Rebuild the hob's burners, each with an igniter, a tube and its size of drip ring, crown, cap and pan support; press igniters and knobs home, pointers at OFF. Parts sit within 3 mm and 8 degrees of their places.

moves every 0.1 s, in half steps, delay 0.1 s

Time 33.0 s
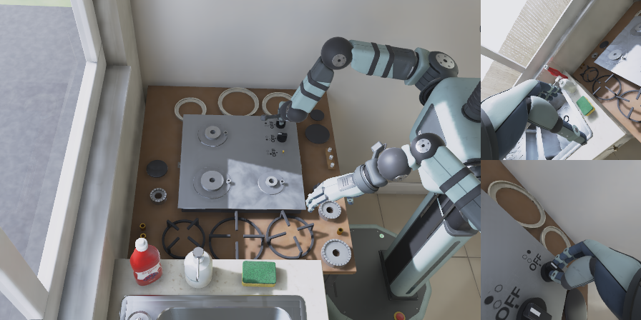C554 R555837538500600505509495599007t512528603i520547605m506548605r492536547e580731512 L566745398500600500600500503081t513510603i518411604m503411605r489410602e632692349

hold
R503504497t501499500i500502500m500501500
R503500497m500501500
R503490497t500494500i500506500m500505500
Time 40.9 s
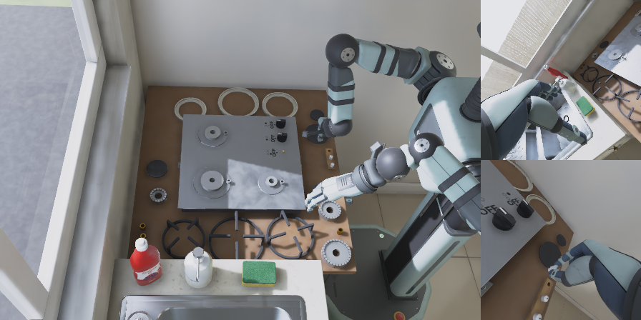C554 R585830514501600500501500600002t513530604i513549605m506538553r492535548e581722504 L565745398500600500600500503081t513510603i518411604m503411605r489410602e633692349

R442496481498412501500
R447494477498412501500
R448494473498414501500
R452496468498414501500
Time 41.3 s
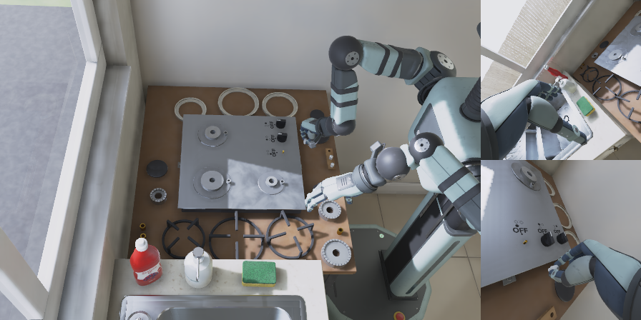C554 R573829509500600500441500580002t513530604i513549605m506538553r492535548e583719499 L565745398500600500600500503081t513510603i518411604m503411605r489410602e633692349

R456496464498414501500
R461496460498414501500e506476544
R464494457498414501500e512468529
R468494453498418501500e512474532
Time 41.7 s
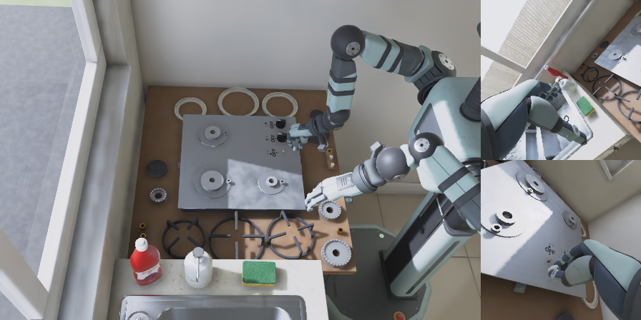C554 R563828501501600500405501530002t513530604i513549605m506538553r492535548e584715505 L565745398500600500600500503081t513510603i518411604m503411605r489410602e633692349

R472492448498418501500
R472492440500416503500
R474494433498414501500
R479496423498412501500
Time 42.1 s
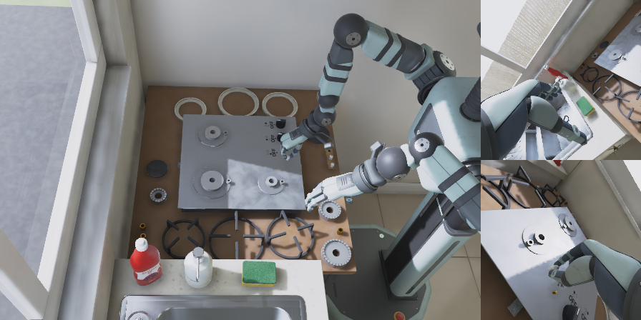C554 R557827489500600501404500471002t513530604i513549605m506538553r492535548e585711511 L566745398500600500600500503081t513510603i518411604m503411605r489410602e633692349

R485498421498422501500
R494504431499446498500
R498510449499468498500
R502512477
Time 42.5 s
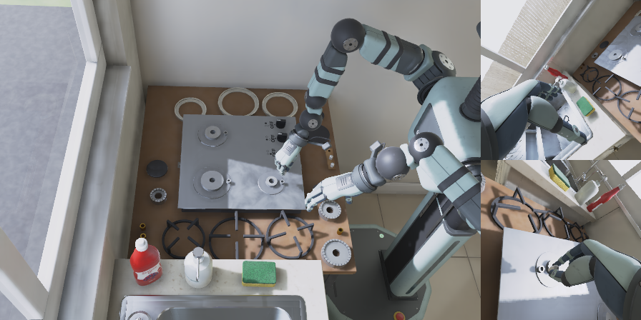C554 R553828474500600500429500429002t513530604i513549605m506538553r492535548e584713510 L565745398500600500600500503081t513510603i518411604m503411605r489410602e633692349

R502510496498496501500
R503506503
hold
hold
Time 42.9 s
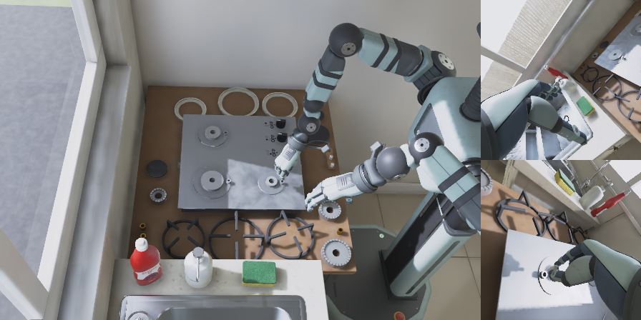C554 R553830472500600500432500427002t513530604i513549605m506538553r492535548e583716508 L565745398500600500600500503081t513510603i518411604m503411605r489410602e633692349

hold
R503508503502500496500
R504514507503500495500
R504516507503500495500
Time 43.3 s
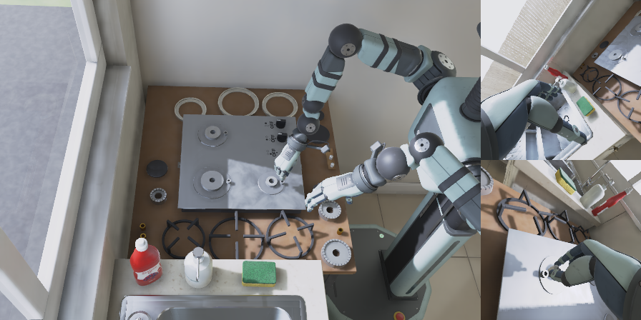C554 R554831472501600501432501427002t513530604i513549605m506538553r492535548e583717508 L566745398500600500600500503081t513510603i518411604m503411605r489410602e633692349

R502512506
R503506503
hold
hold
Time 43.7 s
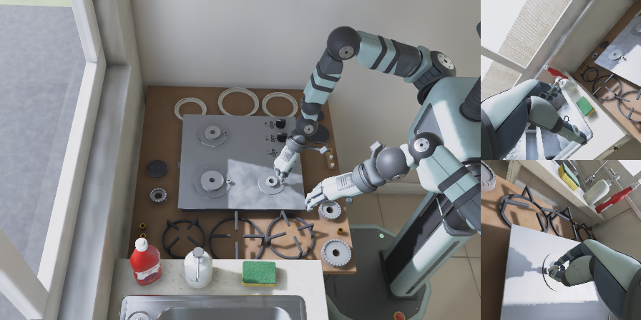C554 R554833473503600502432503427002t513530604i513549605m506538553r492535548e582718508 L565745398500600500600500503081t513510603i518411604m503411605r489410602e633692349

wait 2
R501500502
R498502501
R498504501
R498504501
R500504500
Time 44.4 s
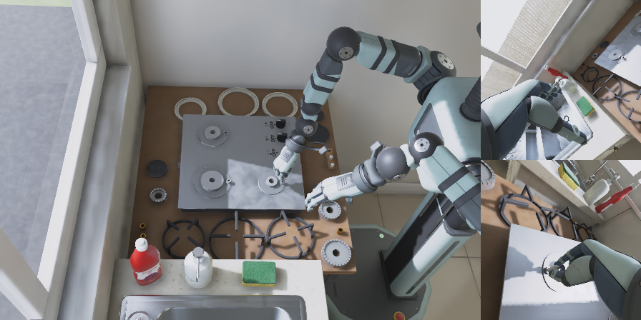C554 R553834473503600502432503427002t513530604i513549605m506538553r492535548e582719508 L565745398500600500600500503081t513510603i518411604m503411605r489410602e633692349

R500504500
R501506502
R504506502
R504504502
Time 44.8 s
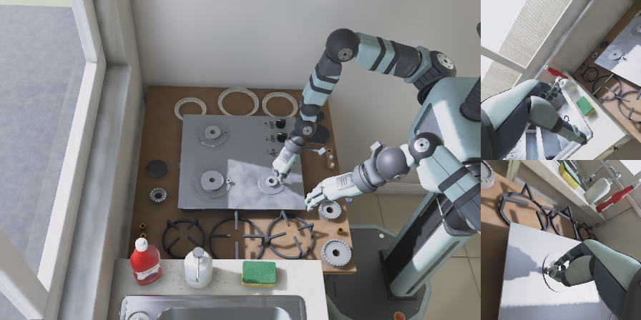C554 R553835473503600502432503427002t513530604i513549605m506538553r492535548e582720508 L565745398500600500600500503081t513510603i518411604m503411605r489410602e633692349

hold
hold
hold
R501504502t503517493i503483492r500501500
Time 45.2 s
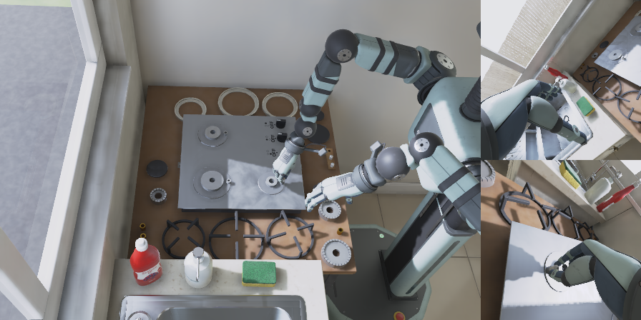C554 R553836473503600502432503427002t513530604i513549605m506538553r492535548e581721508 L565745398500600500600500503081t513510603i518411604m503411605r489410602e633692349

R503510503t504524489i505476488
R504516505i505475487
R507518505t503524489r500500499
R508520506
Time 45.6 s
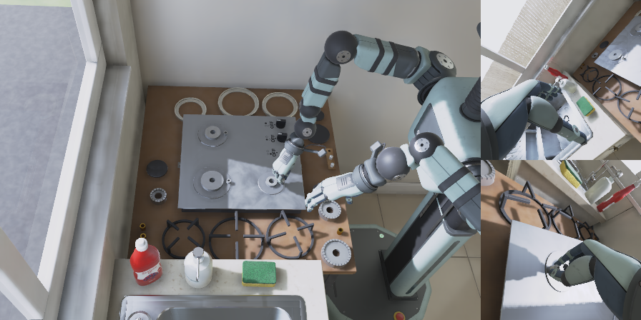C554 R553837473503600501432503427000t514531604i513549605m506538553r492536548e581722508 L566745398500600500600500503081t513510603i518411604m503411605r489410602e633692349

R505520506
R505518506
R507516505
R507514505
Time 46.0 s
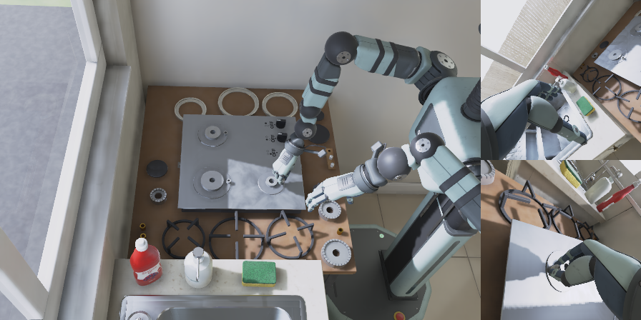C554 R553837473502600501432502427000t513531604i513549605m506538553r492536547e581723508 L566745398499600500600500503081t513510603i518411604m503411605r489410602e633692349

hold
hold
R507508505t502519492i504481491
R507504505t500507498i501493498
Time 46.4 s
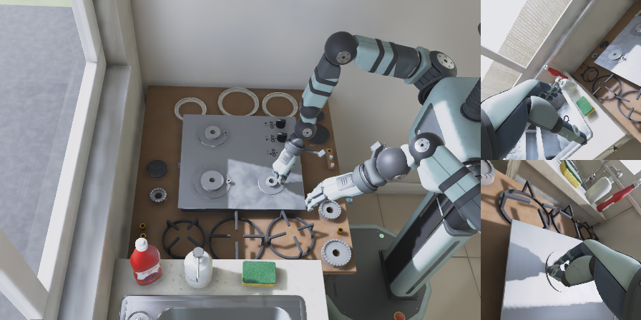C554 R553837473502600501432502427000t513531604i513549605m506538553r492536547e581723508 L566745398500600500600500503081t513510603i518411604m503411605r489410602e633692349

R507504505t500499500i501500500
Ri501500500
R507502505t500499500i500500499
R505496503t500499500
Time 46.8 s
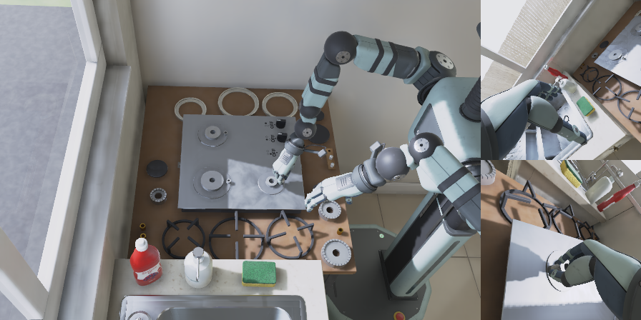C554 R553837473503600501432503427003t513530604i514552606m506538553r492536547e581723508 L565745398500600500600500503081t513510603i518411604m503411605r489410602e633692349

R504478505t500497500i499501499
R507460505t500492500i500504499m500499502r500499502
R524460516t500492501i500506500m500499503r500498505
R547472528m500499506r500498507
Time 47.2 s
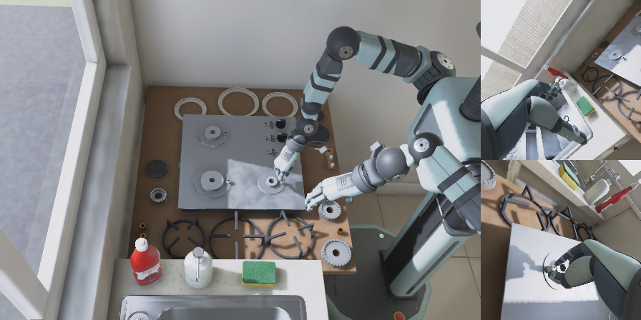C554 R554832474503600502432503427008t513525604i513555605m506537554r492535547e582719508 L565745398500600500600500503081t513510603i518411604m503411605r489410602e633692349

R572484541498502501500i500502501m500499506
R591492551t500498500m500500505r500500504
R602498558497500503500m500500504
R603500559498500504500m500500502r500500502
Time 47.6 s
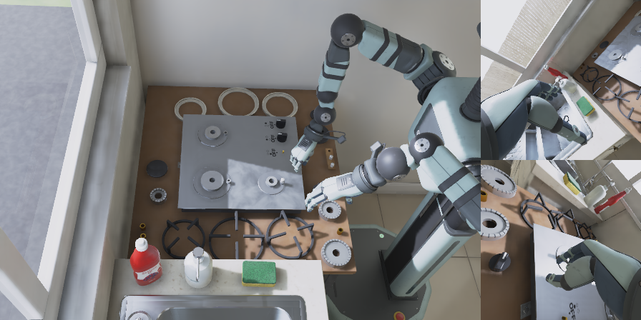C554 R570829483502600501431502427014t513521605i513559606m506536560r492534554e585714515 L565745398500600500600500503081t513510603i518411604m503411605r489410602e633692349

R603500559
R602502558
R592516553
R579530546
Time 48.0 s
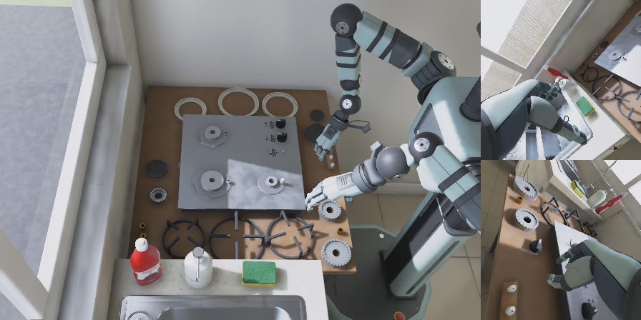C554 R592830495501600500431501428015t513520605i513558606m506536562r492534556e588720535 L565745398500600500600500503081t513510603i518411604m503411605r489410602e633692349

R550540528
R524542513
R507530502
R502518499
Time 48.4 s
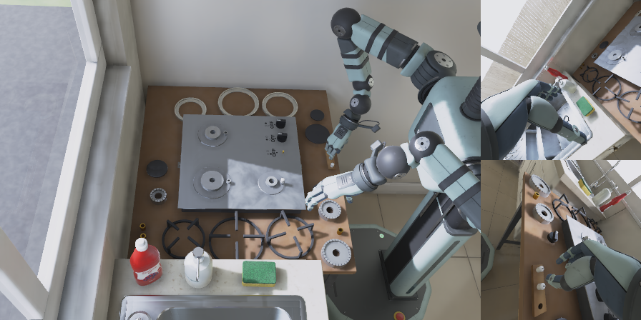C554 R601838501501600501431501427015t513520605i513558606m506536562r492534556e592734549 L566745398500600500600500503081t513510603i518411604m503411605r489410602e633692349

R502508499
R504504499
hold
hold
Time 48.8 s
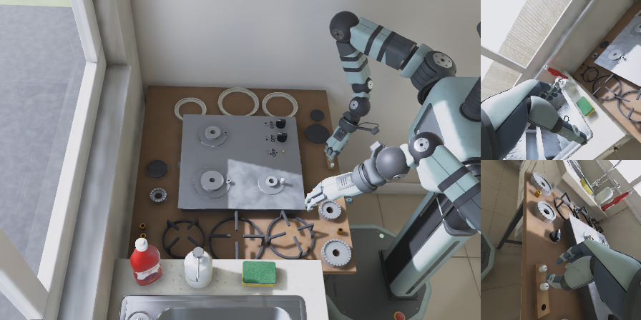C554 R601840501502600501431501427015t513520605i513558606m506536562r492534556e592737549 L565745398500600500600500503081t513510603i518411604m503411605r489410602e633692349

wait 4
R502500499
hold
hold
hold
R503508495500500503500
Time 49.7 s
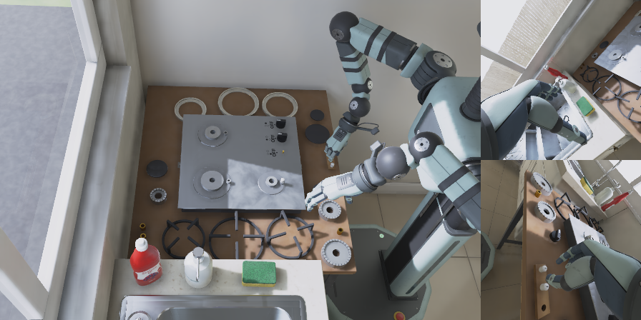C554 R601840501501600501431501427015t513520605i513558606m506536562r492534556e592737548 L565745398500600500600500503081t513510603i518411604m503411605r489410602e633692349

R505518490
R505528490
R503532495498500501500
R503530497
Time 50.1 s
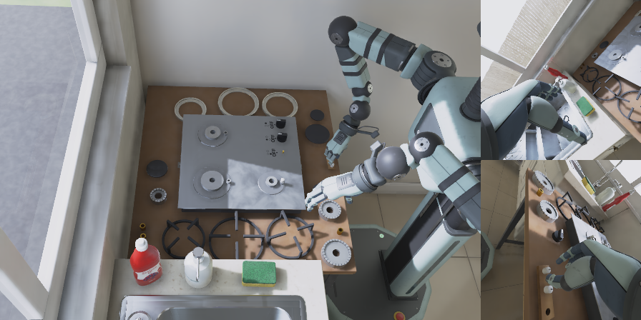C554 R602844499500600501432501427015t513520605i513558606m506536562r492534556e592742548 L566745398500600500600500503081t513510603i518411604m503411605r489410602e633692349

R503526500
R503514500
hold
hold
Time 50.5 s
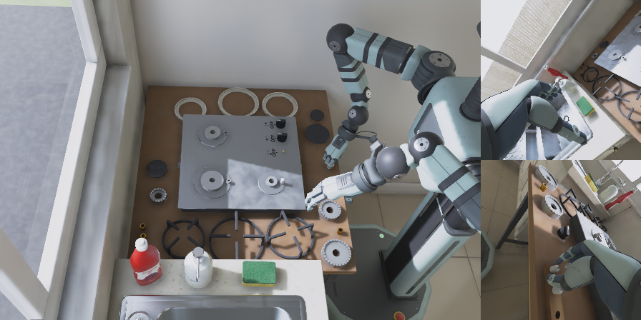C554 R602849499500600500432500427015t513520605i513558606m506536562r492534556e592748548 L565745398500600500600500503081t513510603i518411604m503411605r489410602e633692349

Rt500502500i500498500
Rt500505500i500494500
Rt500505500
Rt500505500i500494500
Rt500505500i501494500
Rt500504500i501494500
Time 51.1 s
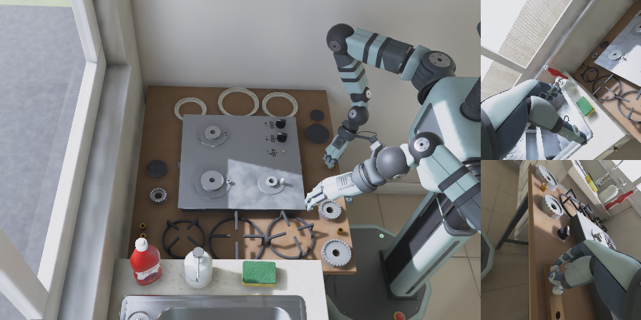C554 R602849499500600500432500427007t513525605i513553606m506536562r492534556e592748548 L565745398500600500600500503081t513510603i518411604m503411605r489410602e633692349

Rt500505500i501494500
Rt500501499i500497499
Rt500506498i501493497r500500499
Rt500510497i501490496m500500498r500500497
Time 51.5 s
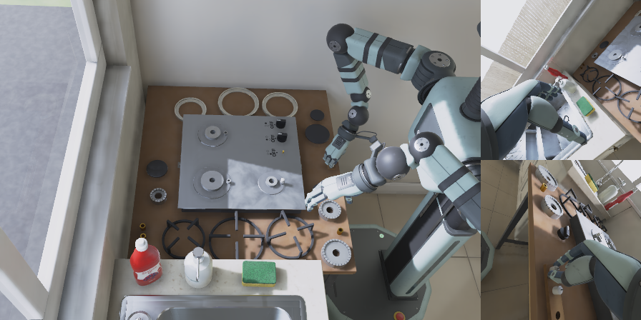C554 R602849499500600500432500427003t513527605i514549606m506536562r492534556e592748548 L565745398500600500600500503081t513510603i518411604m503411605r489410602e633692349

Rt501512496i502488495m500500497
Ri502489496
Rt501512496m500500497r500500498
Rm500500497r500500498
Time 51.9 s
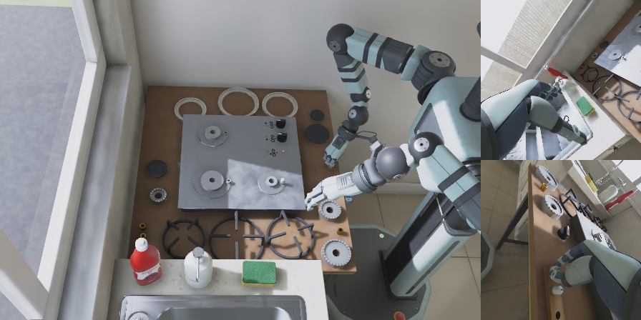C554 R602849499500600500432500427001t513528604i514548605m506536560r492534553e592748548 L565745398500600500600500503081t513510603i518411604m503411605r489410602e633692349

Rr500500498
R502496499
R500480500t502511497m500500497r500500498
R500460500
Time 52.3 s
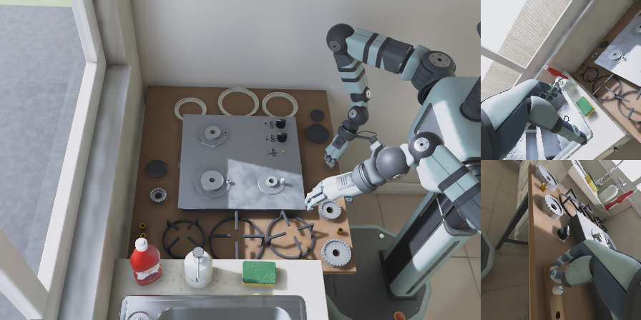C554 R602849499500600500432500427001t512529604i514548605m506536557r492534551e592748548 L565745398500600500600500503081t513510603i518411604m503411605r489410602e633692349

R497442500
R488432495m500501498r500501498
R456434485
R424442475
